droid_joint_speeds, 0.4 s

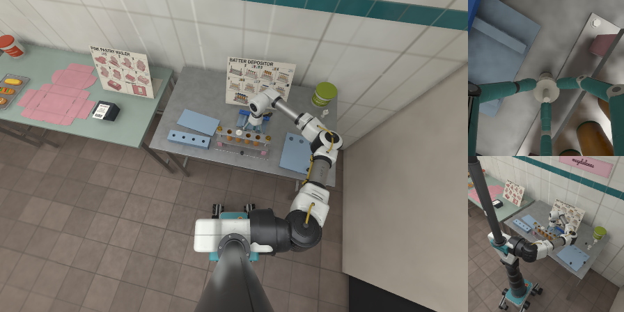R joints 76 33 -85 75 -101 84 59, 595 -124 70, 0 0 -100, -96 29 0, 31, tips 0 -21 199, 19 12 199, -18 11 199. Torso joints 446. Base. Head 0 69. Camera 38 -7 1095, 36 0 -93, 0 -100 0

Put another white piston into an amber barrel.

[0.10, 0.02, 0.04, 0.06, 0.06, 0.12, 0.03, 0.91, 0.000, 0.000, 0.000, 0.000, 0.000, 0.000, 0.000, 0.000, 0.000, 0.000, 0.000, 0.000, 0.000, 0.00, 0.00]
